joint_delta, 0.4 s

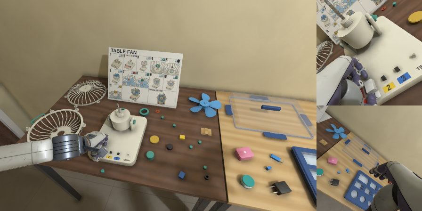R joints 96 116 -50 127 -72 91 -164, 279 -450 425, 0 0 -100, 100 0 0, 96, tips 15 -12 123, 21 106 124, 4 106 125, -13 107 122, -28 104 102. L joints 36 77 -71 126 23 -51 70, 432 309 33, 0 0 -100, -100 2 0, 21, tips 16 -22 107, 17 -72 108, 6 -43 73, -10 -40 63, -22 -40 57. Torso joints 681. Base. Head 10 44. Camera 131 14 637, 71 13 -69, 17 -98 0

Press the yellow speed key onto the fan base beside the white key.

R500500500500500500500500t500500500 L515512509518528487487501t500500500i500500500m500500501r500500503l500500502
